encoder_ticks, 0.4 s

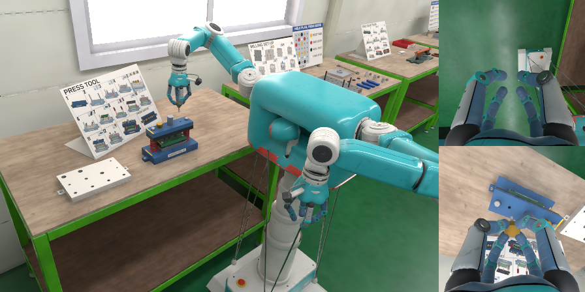R joints 66 117 -51 129 117 -89 54, 285 -433 222, 0 1 -100, 93 -36 0, 17, tips 0 -14 122, 16 0 122, 0 16 122, -15 0 122. L joints 88 78 -65 116 -74 95 11, 401 290 213, 2 0 -100, 67 -74 1, 26, tips 0 20 123, 19 0 123, 0 -19 123, -19 0 123. Torso joints 430. Base. Camera 997 606 801, -57 -63 -53, -76 64 7
2805,3378,1463,3511,3379,1039,2660,17,0,-14,122,16,0,122,0,16,122,-15,0,122,3049,2930,1304,3369,1211,3126,2178,26,0,20,123,19,0,123,0,-19,123,-19,0,123,430,0,0,2048

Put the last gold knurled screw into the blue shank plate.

2766,3397,1424,3552,3345,1114,2657,2,0,12,102,-20,0,92,0,-21,93,20,0,93,3049,2930,1304,3370,1211,3126,2178,26,0,19,123,20,0,123,0,-20,123,-19,0,123,430,0,0,2048
